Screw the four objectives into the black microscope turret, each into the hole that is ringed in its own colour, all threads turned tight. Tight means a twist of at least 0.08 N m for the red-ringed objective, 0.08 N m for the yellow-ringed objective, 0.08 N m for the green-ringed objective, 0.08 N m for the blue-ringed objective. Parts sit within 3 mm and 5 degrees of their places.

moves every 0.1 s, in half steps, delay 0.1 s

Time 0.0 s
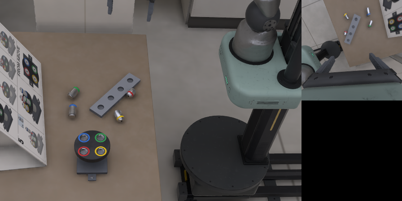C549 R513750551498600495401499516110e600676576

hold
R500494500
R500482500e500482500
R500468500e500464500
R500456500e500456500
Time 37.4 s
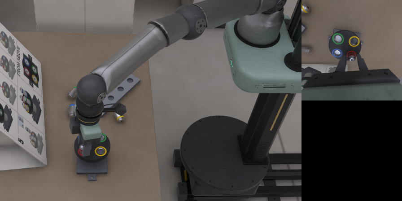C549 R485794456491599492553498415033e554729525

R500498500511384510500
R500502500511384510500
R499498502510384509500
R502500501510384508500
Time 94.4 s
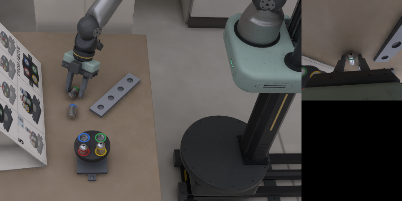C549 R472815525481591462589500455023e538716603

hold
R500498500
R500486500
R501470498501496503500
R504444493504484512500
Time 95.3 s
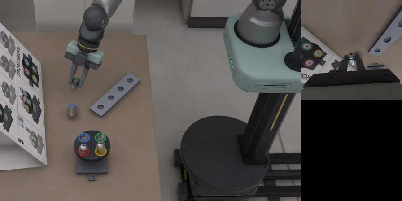C549 R475797519471589464595523481023e545699597

R547448421529446545500
R548454417537446548500
R548462417543448550500e554438387
R548470419551452550500e549462390
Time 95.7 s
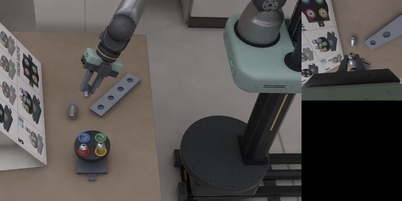C549 R486786501454584471579554529023e555683576

R547480423557458550500e540484391
R544488424563462550500e532504390
R541496427567466547500
R535504432572472545500
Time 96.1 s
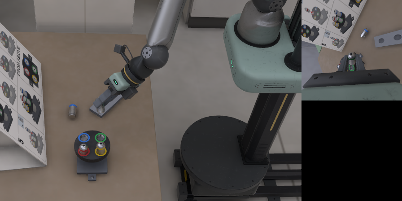C549 R496783484431571487541553574023e563683552

R529508436574476543500
R512516445572480538500
R493524458563486531500
R480526479542492518500
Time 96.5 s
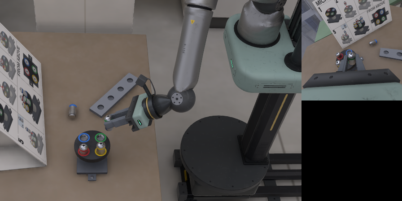C549 R500785470413549506515513598023e568696528

R478518497520496509500
R483508507
R493504502
hold
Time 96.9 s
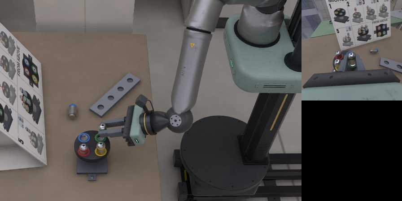C549 R496788469410542510511500599023e567700525

hold
hold
R497506501
R496510501
R496514501
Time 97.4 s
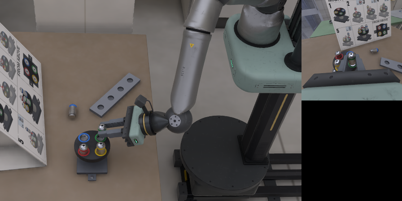C549 R496789469410542510511500599023e567701525

R497514501
R499512502
R500510500e494508500
Re494508500
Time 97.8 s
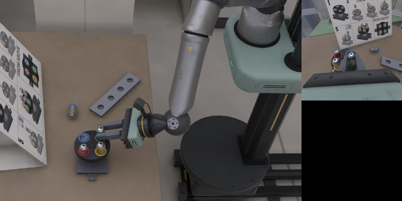C549 R495792469410542510511500599023e566703524

hold
hold
hold
R500500500
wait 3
R500500500500500500510
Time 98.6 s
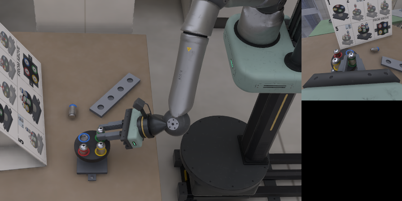C549 R495792469410542510512500599023e566703525

R500500500500500500509
hold
hold
R500500500499498496500
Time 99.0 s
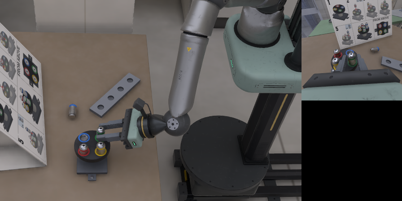C549 R495792469410542510512500599032e566703525

R502502501498494487500
R502504501499488470500
R501504503501478446500
R502500501502470429500
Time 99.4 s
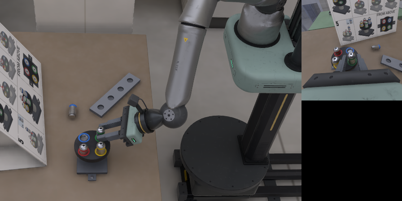C549 R496793469422562503502498600032e563697533

R503496499503468427500e442494593
R503496497506470430500e428534586
R501498498510470430500
R501496498515468429500
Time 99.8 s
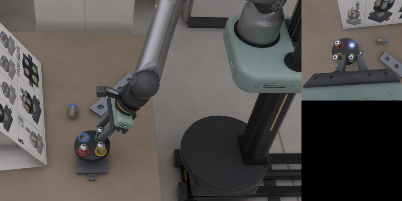C549 R496792469465593494478498598032e549702550

R505498497514472437500
R504500501512480456500
R504502501508488475500
hold
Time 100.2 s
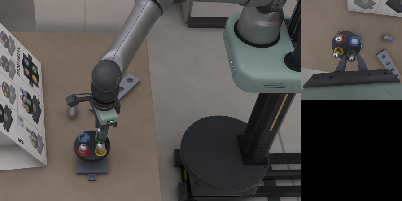C549 R497791469499600500463500593032e545718545

hold
hold
hold
R500500500500526500485
R500500500500554500500
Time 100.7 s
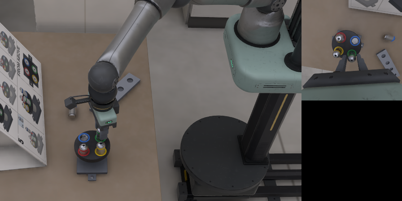C549 R497791469500600500465500594027e545718544

R500500500500578500500
R498500499500598500500e504496495
R498500499500606500493
R497500501500608500504
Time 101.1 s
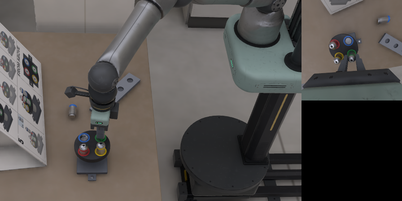C549 R497791469500600500528500596023e546716543

R497500501500610500500
R497500501500608500500
R499500502500608500500
R499500502500608500500
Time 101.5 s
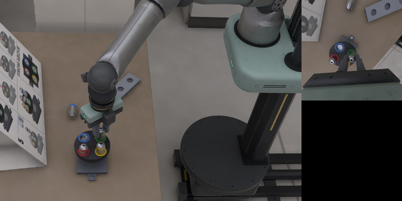C549 R497792469500600500590500545023e548714541

R499500502500610500500e506494496
R499500502500608500500
R499500504500608500500
R499500502500610500500
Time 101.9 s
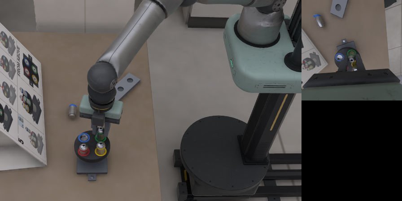C549 R496792469500600500593500464023e550712539

R501500503500608500500
R501500503500608500500
R501500503500608500500
R501500503500608500500
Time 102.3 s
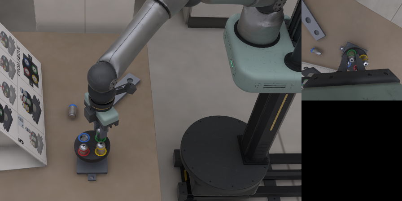C549 R496792469500600500536500407023e553710536

R502500501500608500500
R502500501500608500500
R502500501500608500500e508496490
R502500501500608500500
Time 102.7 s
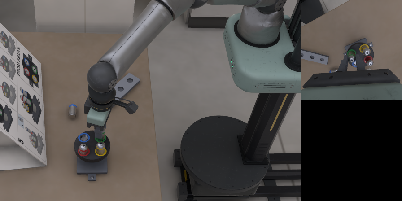C549 R496792469499600500456500410023e556708533

R502500501500608500500
R500500500500608500500
R501500498500608500500
R501500498500608500500
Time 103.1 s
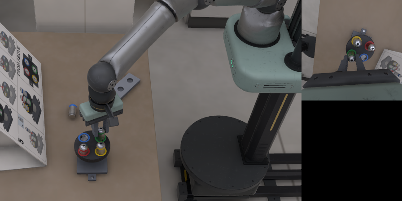C549 R496792469500600500404500472023e558708530

R501500498500608500500
R501500498500600500500
R498500499500562500500
R498500499500522500500
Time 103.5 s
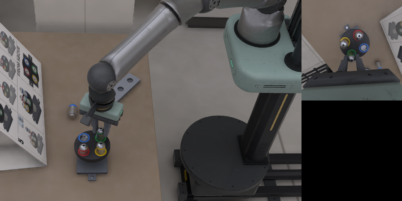C549 R497792469500600500411500545023e561707527

hold
hold
R498500499500472500510
R498500499500440500508
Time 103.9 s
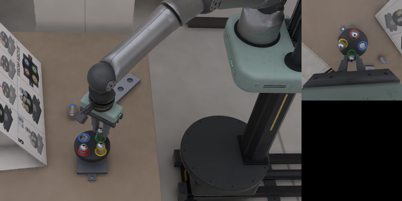C549 R497792469500600500412500547023e561708527

R500500500500412500500e484502518
R500500500500392500500
R500500500500386500500
R501500498500384500500
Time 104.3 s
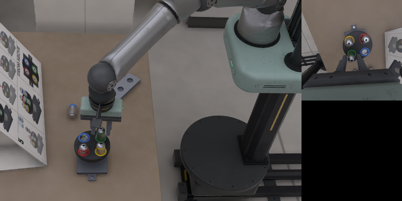C549 R496792469500600500402500478031e558708531

R500500500500384500500
R499500502500382500500
R500500500501382498500
R500500500501384498500
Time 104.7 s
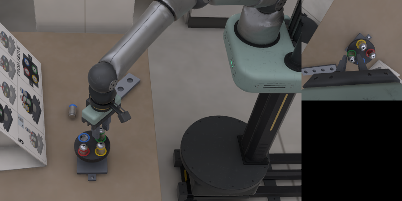C549 R496792469499600500456500410031e555709534

R500500500500384500500
R500500500500382500500
R500500500500382500500e481512519
R500502500500384500500
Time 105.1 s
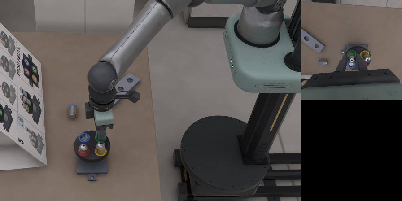C549 R497792469500600500542500409031e552711537

R499500502500384500500
R501500498500384500500
R500500500500384500500
R500500500500384500500
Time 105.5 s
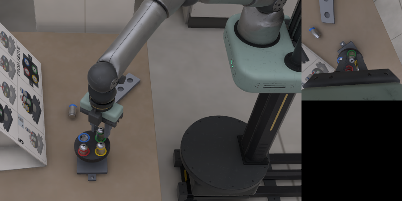C549 R496792469500600500597500475031e549713540

R500500500500382500500
R500500500500382500500
R500500500500382500500e488516511
R500500500500384500500
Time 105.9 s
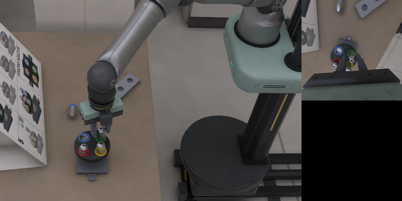C549 R497791469500600500579500561031e547715542

R499500502500384500500
R500500500500384500500
R500500500500384500500
R500500500500392500500
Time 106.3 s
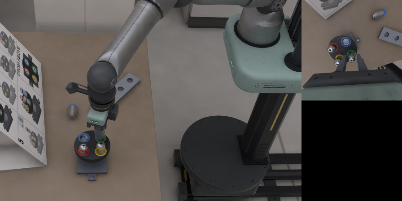C549 R497791469501600500503500600031e545718543

R500500500500432500500e493512508
R500500500500476500500
hold
hold
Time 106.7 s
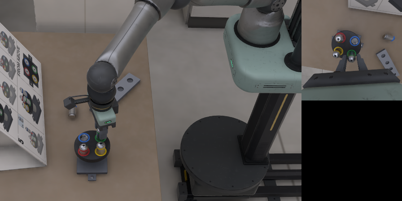C549 R496791469501600500462500593031e544719544

R500500500500526500485
R500500500499554502500
R501500498499580502500
R500500500500600500500
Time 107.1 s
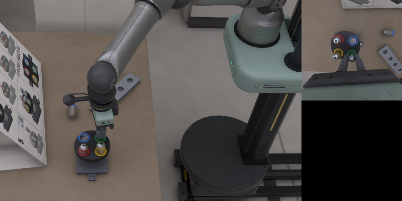C549 R497791469500600500489500599023e545718544

R500500500500608500500
R500500500500608500500
R500500500500608500504
R500500500502608501500e508494494
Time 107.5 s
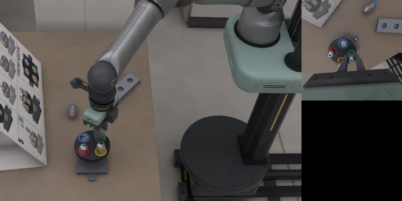C549 R497791469500600500565500576023e547715542

R500500500502608501500
R499500502500608500500
R500500500500608500500
R500500500500608500500
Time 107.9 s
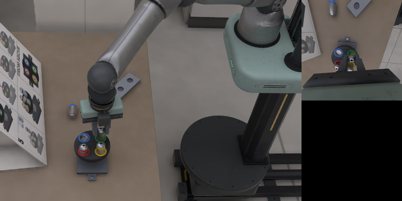C549 R497791469500600500600500504023e549713540

R500500500500608500500
R500500500502608501500
R500500500500610500500e507494492
R500500500500608500500
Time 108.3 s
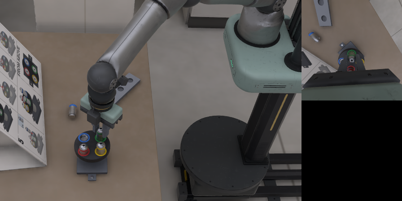C549 R496792469500600500571500429023e551711537

R500500500500608500500
R502500501500608500500
R500500500500608500500
R500500500500608500500
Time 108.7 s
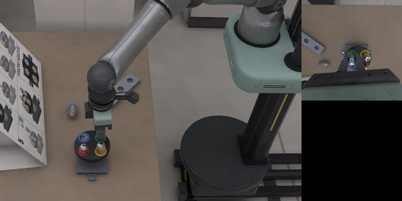C549 R496792469500600500496500400023e554709535

R500500500500608500500
R500500500500608500500
R500500500500608500500e509496490
R500500500500608500500
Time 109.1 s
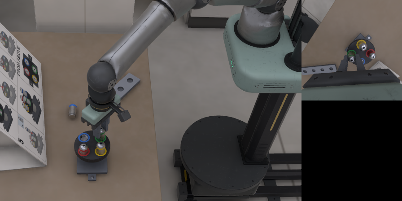C549 R496792469500600500423500436023e557708532

R500500500500608500500
R500500500500608500500
R500500500500608500500
R500500500500600500500
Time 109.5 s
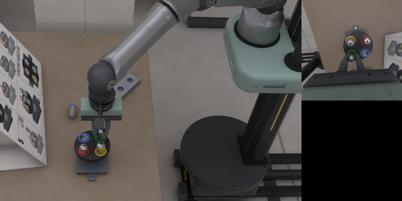C549 R497792469500600500401500513023e560707529

R500500500500562500500
R500500500500522500500
hold
hold
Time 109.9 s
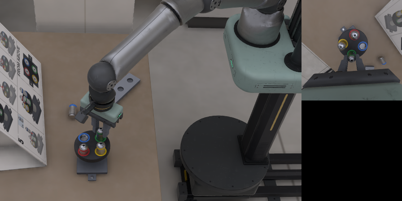C549 R497792469500600500413500549023e561707527

R500500500500472500510
R500500500500442500508
R500500500500414500500e484502516
R500502500500394500500
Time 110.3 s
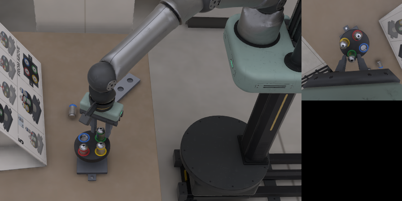C549 R497792469500600500402500521031e559707529

R500500500500386500500
R500500500500382500500
R500500500500382500500
R500500500500384500500
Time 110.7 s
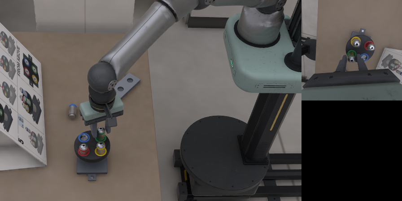C549 R496792469500600500421500438031e556708532

R500500500500384500500
R500500500500382500500
R500500500500384500500e482512517
R500500500500384500500
